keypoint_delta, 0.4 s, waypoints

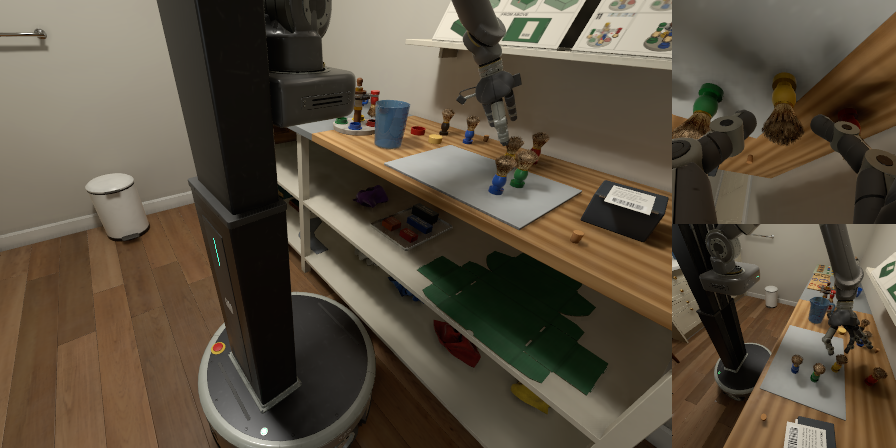R 510 263 916, 41 89 -19, 41 0 91, 53, tips 0 -40 176, 30 124 157, 0 37 178, -30 124 157. Base. Camera 1226, 2 55 84, 100 -3 0

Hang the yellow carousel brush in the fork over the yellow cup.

R507515498497500495501501503i500500500m500500500r500500500 B500500500
